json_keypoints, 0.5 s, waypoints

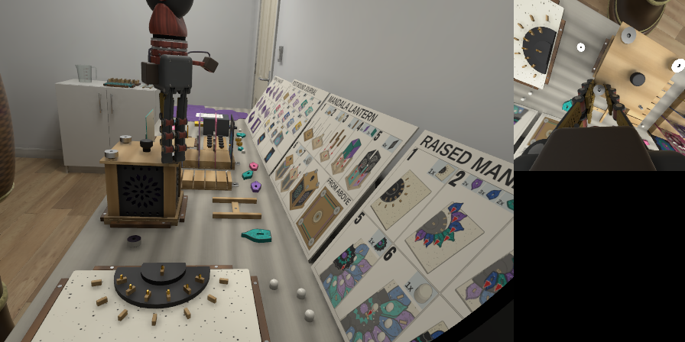R 577 89 161, 0 0 -100, -75 66 0, 22. Base. Camera 868 -489 359, -18 92 -34, 97 22 9
{"arm": {"points": [577.2, 88.3, 280.6, 593.1, 75.0, 160.6, 561.8, 102.7, 160.7]}, "base": [0.0, 0.0, 0.000]}

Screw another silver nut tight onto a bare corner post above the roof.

{"arm": {"points": [576.2, 87.6, 280.8, 596.4, 69.9, 160.8, 556.1, 105.8, 160.9]}, "base": [-0.1, 0.2, 0.000]}
